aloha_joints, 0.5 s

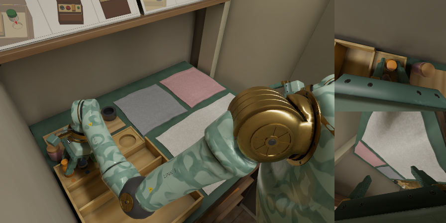R joints 27 3 -37 116 61 -103 -28, 432 63 971, 34 63 -70, -83 -15 -54, 110. L joints -10 37 49 87 53 -131 -43, 139 721 865, -37 35 -86, 68 73 0, 28. Torso joints 355. Base. Camera -212 377 1495, 72 6 -69, 12 -99 4
[-0.173, 0.648, 0.864, 1.516, 0.923, -2.286, -0.758, 0.26, 0.479, 0.045, -0.654, 2.020, 1.073, -1.793, -0.483, 1.00, 0.355, 0.000, 0.000, 0.000]

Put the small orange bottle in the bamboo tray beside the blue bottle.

[-0.172, 0.648, 0.862, 1.516, 0.923, -2.285, -0.758, 0.40, 0.479, 0.045, -0.654, 2.020, 1.073, -1.793, -0.483, 1.00, 0.355, 0.000, 0.000, 0.000]
